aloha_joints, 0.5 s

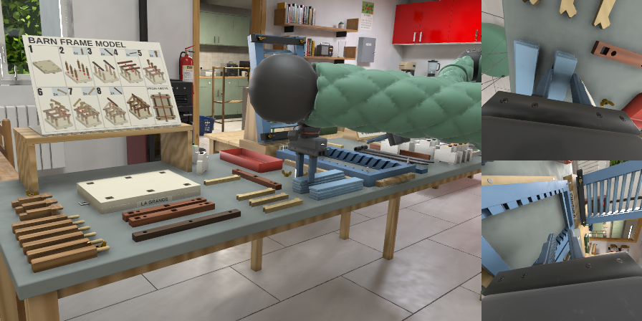R joints 105 25 -108 135 -150 97 23, 648 34 142, 91 1 -42, 42 1 91, 24. L joints 106 65 -110 122 93 -81 -32, 646 334 44, 0 0 -100, 100 5 0, 35. Torso joints 537. Base. Camera -177 1186 364, 78 -58 -23, -59 -81 3
[1.856, 1.131, -1.925, 2.123, 1.616, -1.422, -0.556, 0.32, 1.827, 0.429, -1.883, 2.355, -2.613, 1.701, 0.409, 0.22, 0.537, 0.000, 0.000, 0.000]

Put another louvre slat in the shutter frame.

[1.891, 1.122, -1.897, 2.114, 1.676, -1.478, -0.560, 0.23, 1.845, 0.344, -1.877, 2.339, -2.568, 1.743, 0.457, 0.22, 0.537, 0.000, 0.000, 0.000]
